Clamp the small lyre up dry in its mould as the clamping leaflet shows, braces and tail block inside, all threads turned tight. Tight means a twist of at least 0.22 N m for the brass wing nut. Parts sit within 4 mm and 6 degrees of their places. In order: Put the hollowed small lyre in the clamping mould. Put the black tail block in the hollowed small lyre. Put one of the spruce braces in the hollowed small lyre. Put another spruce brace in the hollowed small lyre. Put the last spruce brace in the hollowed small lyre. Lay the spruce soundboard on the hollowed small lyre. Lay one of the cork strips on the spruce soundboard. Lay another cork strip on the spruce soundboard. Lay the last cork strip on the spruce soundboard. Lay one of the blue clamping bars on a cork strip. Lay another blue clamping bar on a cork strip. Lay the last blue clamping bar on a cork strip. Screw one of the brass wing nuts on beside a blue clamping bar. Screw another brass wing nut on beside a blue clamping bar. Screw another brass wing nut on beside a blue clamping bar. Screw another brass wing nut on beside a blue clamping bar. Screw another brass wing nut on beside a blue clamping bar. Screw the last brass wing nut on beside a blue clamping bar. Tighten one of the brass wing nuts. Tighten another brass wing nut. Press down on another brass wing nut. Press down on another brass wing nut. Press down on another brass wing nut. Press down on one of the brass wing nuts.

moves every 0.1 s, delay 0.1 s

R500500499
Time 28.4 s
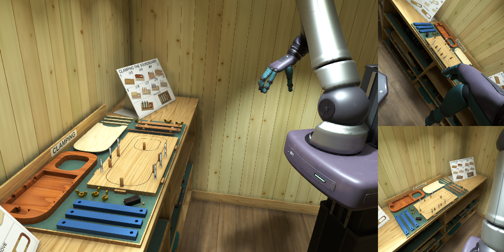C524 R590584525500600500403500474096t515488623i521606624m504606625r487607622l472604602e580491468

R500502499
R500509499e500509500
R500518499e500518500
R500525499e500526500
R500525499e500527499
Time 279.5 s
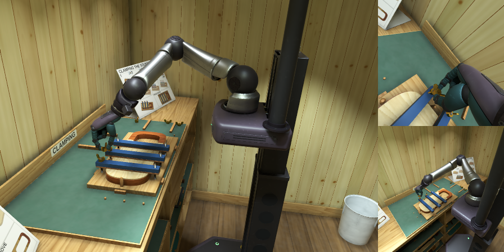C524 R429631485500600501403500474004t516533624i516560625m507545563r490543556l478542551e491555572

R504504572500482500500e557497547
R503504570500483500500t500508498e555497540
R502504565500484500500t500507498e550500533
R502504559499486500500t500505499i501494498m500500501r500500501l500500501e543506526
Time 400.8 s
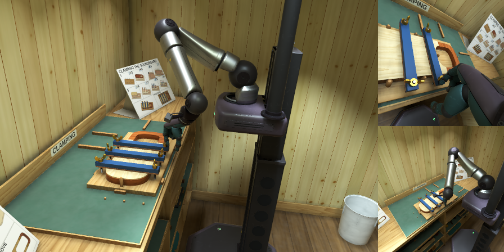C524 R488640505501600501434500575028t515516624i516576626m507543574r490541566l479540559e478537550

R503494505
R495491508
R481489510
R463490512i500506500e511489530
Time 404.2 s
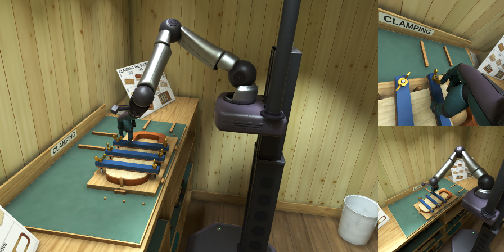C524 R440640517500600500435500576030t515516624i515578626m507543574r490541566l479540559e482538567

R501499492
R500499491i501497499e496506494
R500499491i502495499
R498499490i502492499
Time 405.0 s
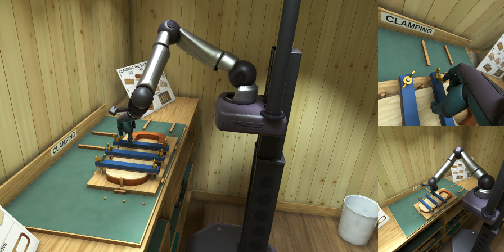C524 R440640515501600501436500577033t515516624i512585625m507543574r490541566l479540559e480539565

R490499487499497501500i505482499
R501500498500500500500i506481499
Ri506479499
Ri506478498
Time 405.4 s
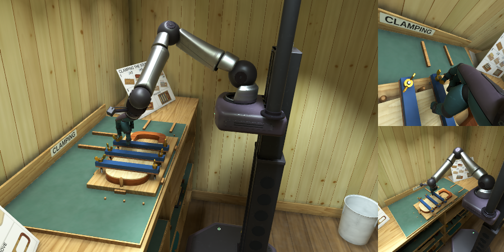C524 R439640515501600501438499578033t515516624i513584625m507543574r490541566l479540559e480539564

Ri505478498
Ri505477497
Ri504477497
Ri504476496
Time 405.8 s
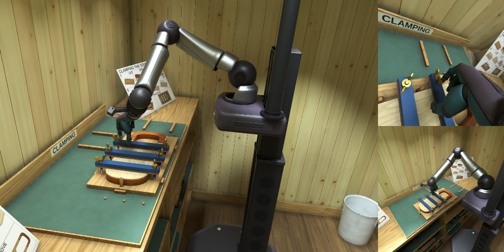C524 R439640516501600502438499579032t515516624i516582626m507543574r490541566l479540559e480539564

R502499494i503476496
R501498497i503475496
R501497502i503475496
R499495505
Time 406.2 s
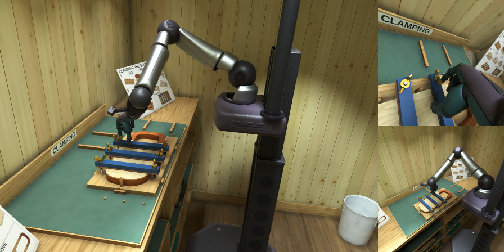C524 R439640517501600502438499578029t515516624i516578626m507543574r490541566l479540559e481539565

R498491505t500494500i502483497
R499482503499497500500t500482500i501500501e508490509
R502472499500496500500t500473499i501518503e511484510
R509462497500491500500i501524501e517476511
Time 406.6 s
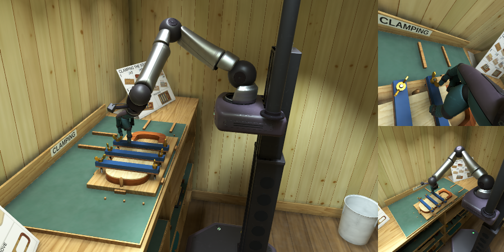C524 R439636518501600501436500577046t515499625i517578628m507543574r490541566l479540559e483536567

R518456497500485500500t500488498i499524497e525468515
R527452496500480500500i498516496e532462519
R533451495500477500500i498510497e537461521
R534454494500477500500e538464520
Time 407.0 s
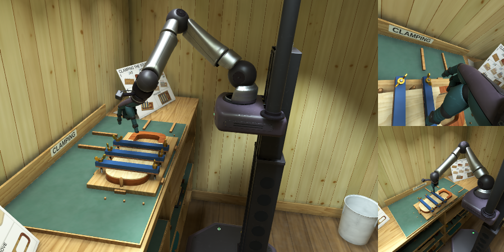C524 R445622516501600501423500564071t515488623i516604624m507543574r490541566l479540559e492525572

R533458494500479500500e538468519
R530464495500482500500e535474517
R526469496500484500500
R518479498500489500500
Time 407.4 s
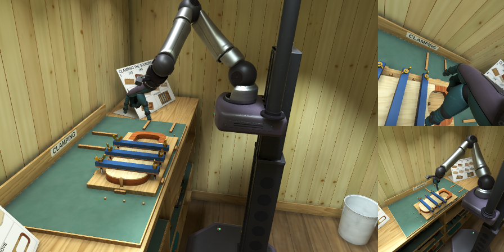C524 R454610514500600501411500546072t515488623i516605624m507543574r490541566l479540559e503516577

R510488499
hold
hold
hold
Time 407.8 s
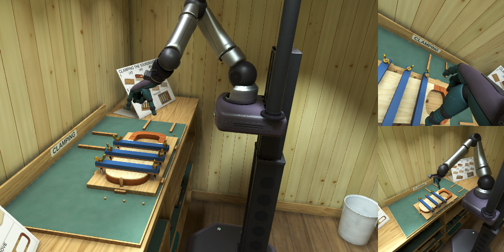C524 R456607514500600501409500541072t515488623i516605624m507543574r490541566l479540559e507514579

hold
hold
hold
hold
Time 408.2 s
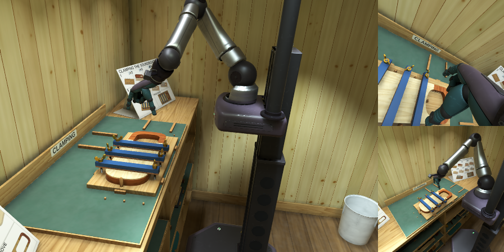C524 R457607514500600501409500541072t515488623i516605624m507543574r490541566l479540559e507514579

hold
hold
hold
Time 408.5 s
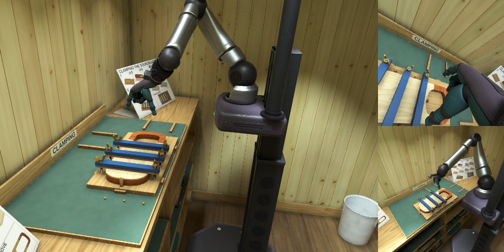C524 R457607514500600501409500541072t515488623i516605624m507543574r490541566l479540559e507514579

hold
hold
hold
hold
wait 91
done
